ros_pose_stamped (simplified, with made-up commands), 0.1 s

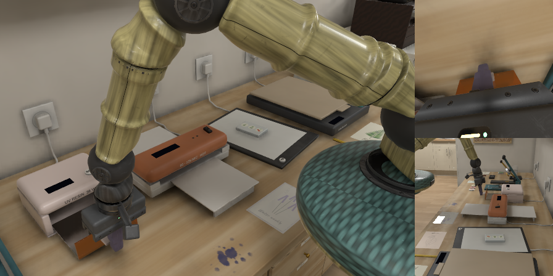R 441 348 30, 17 1 -98, -2 100 1, 0. Camera -71 572 581, 63 -59 -50, -69 -72 -1
pose: {position: {x: 0.4410, y: 0.3484, z: 0.0300}, orientation: {x: -0.008, y: 0.996, z: 0.003, w: 0.087}}
gripper: {position: 0.0000}

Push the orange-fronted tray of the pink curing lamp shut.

pose: {position: {x: 0.4780, y: 0.3475, z: 0.0305}, orientation: {x: -0.006, y: 0.996, z: 0.004, w: 0.089}}
